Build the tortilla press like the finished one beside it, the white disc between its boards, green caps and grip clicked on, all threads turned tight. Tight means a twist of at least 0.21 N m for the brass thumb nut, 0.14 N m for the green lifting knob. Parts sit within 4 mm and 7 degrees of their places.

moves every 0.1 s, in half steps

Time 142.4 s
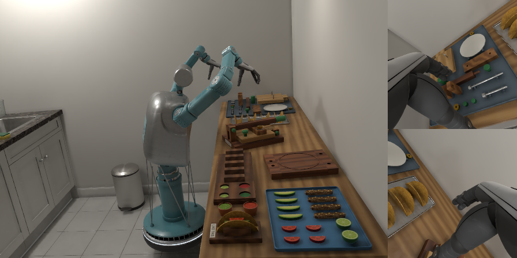C518 R572607770500600500599500516096t515488623i521606624m504606625e527592704 L530612875500600500401500484096t515512623i521394624m504394625e465608912

hold
L500490500
L500474500
L500464500
L500466500
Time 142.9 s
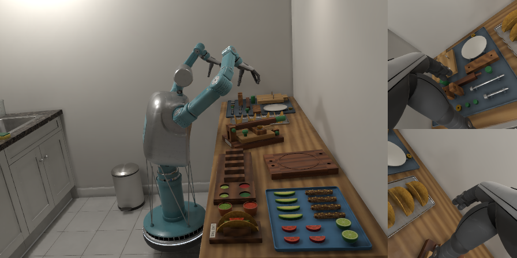C518 R572607770500600500599500516096t515488623i521606624m504606625e527592704 L530606875500600500401500484096t515512623i521394624m504394625e467606911

L500478500
L500490500
hold
hold
hold
R497494500 L499494498
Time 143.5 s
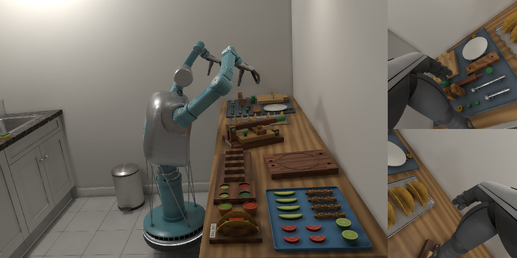C518 R571607770500600500599500516096t515488623i521606624m504606625e527592704 L530604875500600500401500484096t515512623i521394624m504394625e468604909

R496478498e504492505 L496480498e518498500
R494460500e502480509 L494462500e530490498
R494448500500500497500e498468510 L494450500502500499500e532478494
R497444500e495464512 L497444500e529472488
R503448500500500500500e492460512 L502448499500500500500e521466487
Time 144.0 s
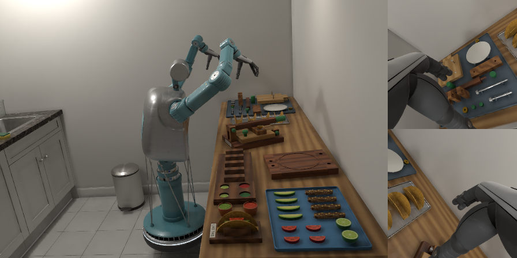C518 R570595770501600500599499516096t515488623i521606624m504606625e526586706 L529592875501600501401501484096t515512623i521394624m504394625e474599908

R503456500e491460511 L503454500e508462491
R503460500e491464508 L504460502e499460493
R503466500e492468507 L504466502e498464494
R506480500e497476503 L506478500e496472498
R506494500500500503500 L506494500498500501500e496486501
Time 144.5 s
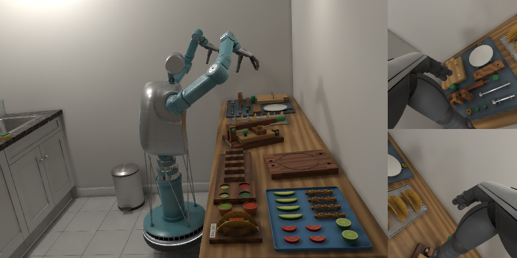C518 R571586770500600500599500516096t515488623i521606624m504606625e524577708 L530583875500600500401500484096t515512623i521394624m504394625e474590906

hold
R501502502500500500500
L500498500
hold
B501501500
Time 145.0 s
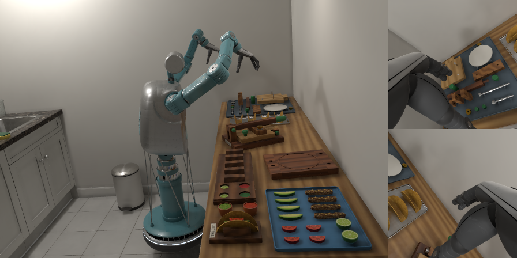C518 R571587770500600500599500516096t515488623i521606624m504606625e524577708 L530583875500600500401500484096t515512623i521394624m504394625e474590906

B505508498
B513519494
B521531491
B527540489
B532545488
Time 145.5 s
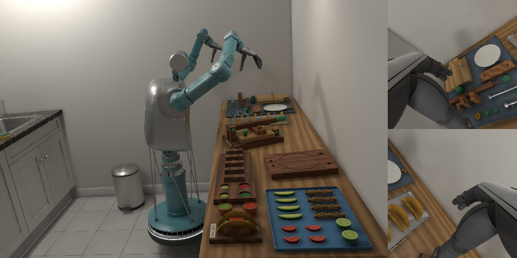C518 R579587782500600500599500513096t515488623i521606624m504606625e529577719 L541583889500600500401500487096t515512623i521394624m504394625e483590919

B534548487
B533547487
B530543488
B525537490
B518527492
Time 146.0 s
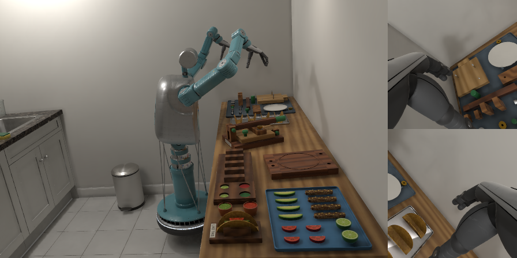C518 R592587802500600500600500508096t515488623i521606624m504606625e539577742 L559584910500600499400500491096t515512623i521394624m504394625e503590943

B511516495
hold
hold
hold
hold
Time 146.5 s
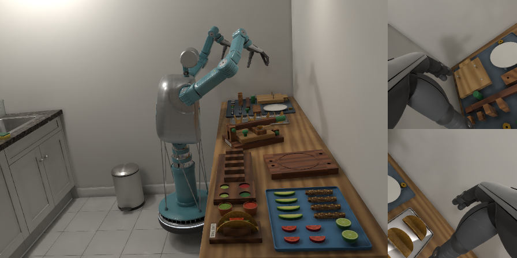C518 R593586803500600500600500508096t515488623i521606624m504606625e541577745 L560583911500600500400500492096t515512623i521394624m504394625e507590946

hold
hold
hold
hold
Li499500500m500510500
Li497500500m500534493
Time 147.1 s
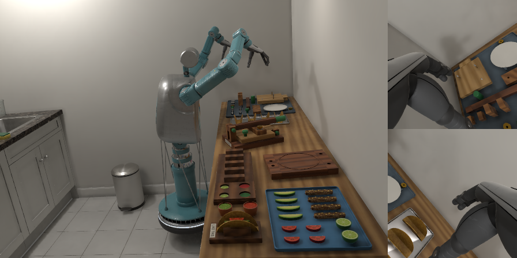C518 R593586803500600500600500508096t515488623i521606624m504606625e541577745 L561583911500600500400500492096t515512623i521394624m504399625e507590947

Li495500500m501555471
Li495500500m502550457
Lm502529460
Lm501509478
Lm500503492
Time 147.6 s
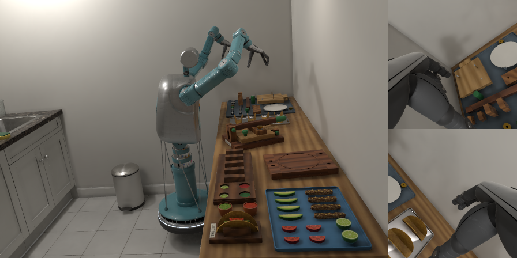C518 R593586803500600500600500508096t515488623i521606624m504606625e541577745 L561583911500600500400500492072t515512623i515395624m506456579e507590947

Lm500500495
hold
Ri499500500m500491500
Ri497500500m500470494
Ri495500500m501447474
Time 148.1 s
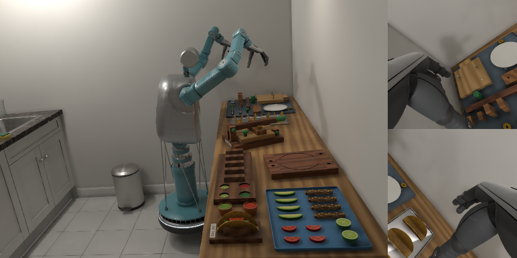C518 R593586803500600500600500508093t515488623i519606624m504587623e541577745 L561583911500600500400500492072t515512623i515395624m506456575e507590947

Ri495500500m502448453
Rm502468456
Rm501489473
hold
hold
hold
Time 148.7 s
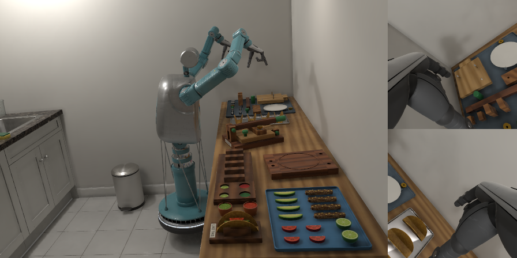C518 R593586803500600500600500508072t515488623i515605624m506543575e541577745 L561583911500600500400500492072t515512623i515395624m506456575e507590947

R508518509503502500500 L516518494497502500500e494504505
R518540521506502500500 L535538488e488502508
R529564533506504500500 L554558482494504500500e492512509
R536578541507506499500 L565570477492506499500
R540586545510506499500 L571580475490506501500
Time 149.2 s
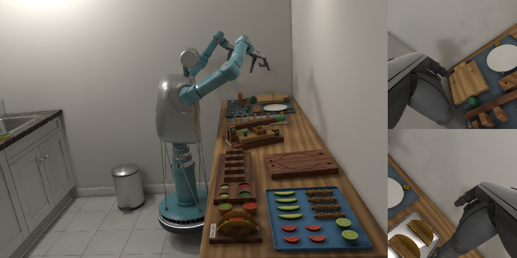C518 R598598809500600504600500505072t515488623i515605624m506543575e545583747 L571594908500600496400499495072t515512623i515395624m506456575e507592948

R540588545511506501500 L573582474490506498500
R540588545511506501500 L573580474490506498500
R538586546511508498500 L573580474492506499500
R541588547511508498500 L573582474492506499500
R541588547510506499500 L573582474490506498500
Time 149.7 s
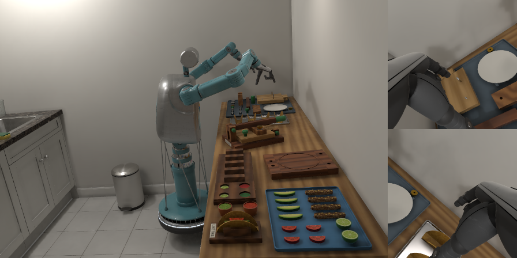C518 R609622822501599514600499498072t515488623i515605624m506543575e551595753 L590616900499599488400499501072t515512623i515395624m506456575e515602945

R540588545510506499500 L574580475490504498500
R540588545510506499500 L574580475490504498500
R540588545510506499500 L573582474492506499500
R540588545511506498500 L573582474492506499500
R538588546511508498500 L573580474490506498500
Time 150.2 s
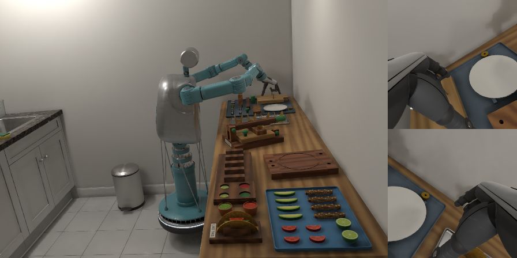C518 R620645835502597523600500493072t515488623i515605624m506543575e555608763 L610638893498598479400499506072t515512623i515395624m506456575e525613938

R540588545511508498500 L573580474490506498500
R538586544510506499500 L574580475490506498500
R533580538508504501500 L574580475492506497500
R520564523506504500500 L570578476493504498500
R508546509503502497500 L562574477493504498500
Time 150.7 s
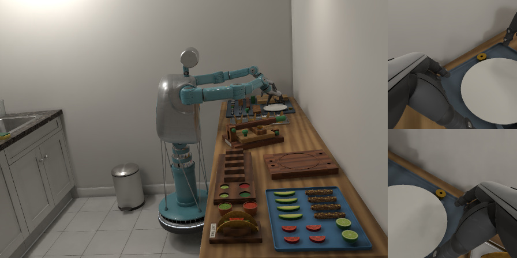C518 R629667845503595530599501488072t515488623i515605624m506543575e555620777 L629660886497596471401500511072t515512623i515395624m506456575e537623922

R501524502 L539562484
L516548494
L504524502
hold
R500500497
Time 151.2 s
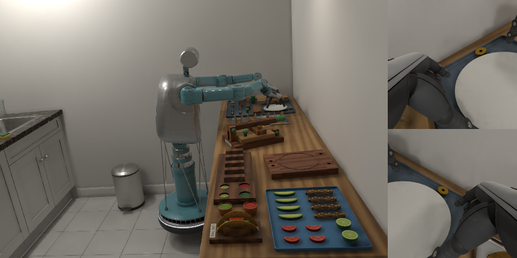C518 R629670845504595531599500488072t515488623i515605624m506543575e555622777 L634670884497595470401501512072t515512623i515395624m506456575e540627914

hold
R500500500
L500500500
R500512500 L500512497
R500526497 L500526494498500501500
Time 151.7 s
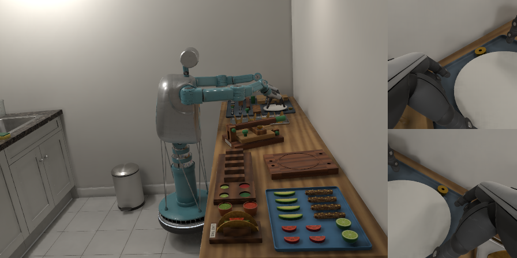C518 R629672845504595531599500488072t515488623i515605624m506543575e555622777 L634672883497595470401501512072t515512623i515395624m506456575e540628913

R502534499498500501500 L500532494
R502532499 L500532497
R500522503 L499522498
R501512507 L498510494
R501504510 L499502490e498496504
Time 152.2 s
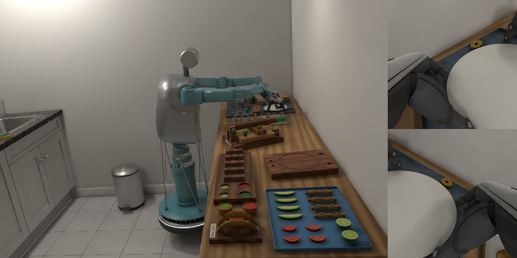C518 R629677846504595530599500488072t515488623i515605624m506543575e554626778 L634677882497595469401501512072t515512623i515394624m506456575e540631912

R501500510 L499502490e500494503
R501498507 L499500493
hold
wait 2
Ri502499500 Lt502499500
Rt502500500 Lt502499501i501501501
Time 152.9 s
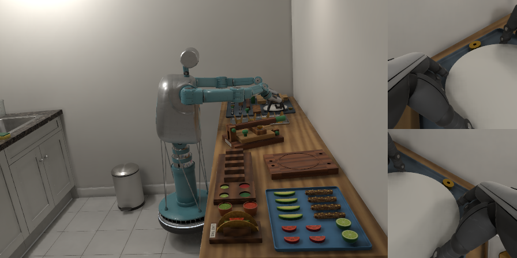C518 R629677847504595530599500487072t514487623i515606623m506543575e554626780 L633677881497595469401501512073t514513623i515394623m506456575e540630913

hold
Li502501501
Rt502501501 Lt503498501
Lt503497501
Ri501498501
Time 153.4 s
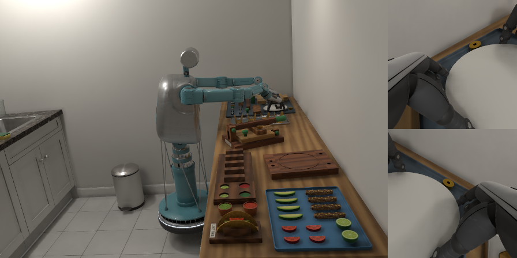C518 R629677847504595530599500487073t515487623i515606623m506543575e554626780 L633677881497595469401501512073t515513623i516394623m506456575e540630913

Ri501496502
Rt502502501i501494502
Ri501493502
Ri501492502 Lt503497501i501502500
Rt502503501i501492502
Ri502492502
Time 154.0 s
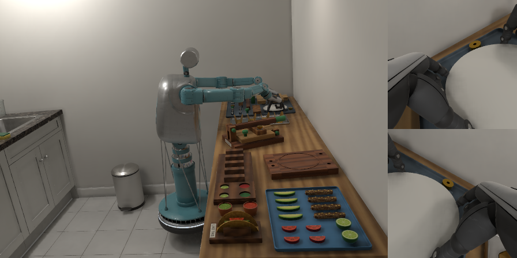C518 R629677846504595530599500487072t515486622i515603624m506543575e554626780 L633677881497595469401501512073t515513623i516395623m506456575e540630913

Ri502491502
Ri502490503
Rt502505502i501490503 L502498496499500498500i500504501
Ri501489503 Lt503496501i500505502
Rt502506502 Li500507502
Ri502490502 Lt504495501i501508502
Rt502507502 Li500508502
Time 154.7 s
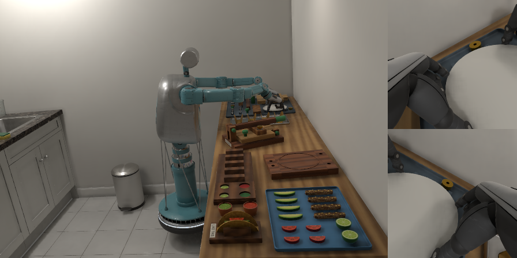C518 R630677846504595530599500487071t515485622i515599625m506543575e554626780 L634677881497595469401501513071t515513622i515398624m506456575e540630913

Li501509502
Rt502508503 Lt505495501i501511503
R497494505 L500492494i501511503
R497478505t502508503 L500476494i501512503
R497456505t503509503 L500454494
R497432505 L499432493
